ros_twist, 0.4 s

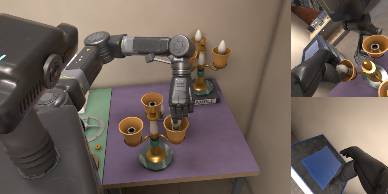R 339 -518 510, 0 0 -100, 100 0 0, 96, tips 15 -12 123, 21 106 124, 4 106 125, -13 107 122, -28 104 102. L 353 203 264, 0 0 -100, 50 87 0, 15, tips 17 -25 124, 15 -66 125, 6 -44 72, -10 -42 64, -22 -40 58. Base. Camera 91 -308 811, 24 74 -62, 93 -37 -8

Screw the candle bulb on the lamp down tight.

right_twist: {linear: {x: 0.000, y: 0.000, z: 0.000}, angular: {x: 0.00, y: 0.00, z: 0.00}}
right_gripper: {position: 0.096}
right_thumb: {thumb_x: 0.000, thumb_y: 0.000, thumb_z: 0.000}
right_index: {index_x: 0.000, index_y: 0.000, index_z: 0.000}
right_middle: {middle_x: 0.000, middle_y: 0.000, middle_z: 0.000}
right_ring: {ring_x: 0.000, ring_y: 0.000, ring_z: 0.000}
right_little: {little_x: 0.000, little_y: 0.000, little_z: 0.000}
left_twist: {linear: {x: 0.000, y: 0.000, z: 0.000}, angular: {x: 0.00, y: 0.00, z: 0.00}}
left_gripper: {position: 0.000}
left_thumb: {thumb_x: -0.011, thumb_y: -0.011, thumb_z: -0.002}
left_index: {index_x: 0.008, index_y: 0.012, index_z: -0.004}
left_middle: {middle_x: 0.000, middle_y: 0.000, middle_z: 0.000}
left_ring: {ring_x: 0.000, ring_y: 0.000, ring_z: 0.000}
left_little: {little_x: 0.000, little_y: 0.000, little_z: 0.000}
cmd_vel: {linear: {x: 0.000, y: 0.000}, angular: {z: 0.000}}
